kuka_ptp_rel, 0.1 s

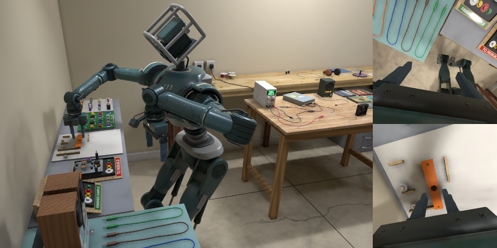R joints 90 63 -102 100 -93 78 -38, 453 -341 56, 0 -1 -100, -97 26 0, 37. L joints 127 79 -104 136 -68 101 -121, 283 289 232, 0 0 -100, 0 -100 0, 110. Torso joints 379. Base. Camera 647 1144 755, -45 -79 -41, -87 49 0

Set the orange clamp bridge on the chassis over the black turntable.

R: PTP_REL {A1 -0.35, A2 0.23, A3 -0.12, A4 -0.06, A5 -0.21, A6 -0.44, A7 -0.23}
L: PTP_REL {A1 0.03, A2 -0.01, A3 0.03, A4 0.05, A5 0.04, A6 0.01, A7 0.07}
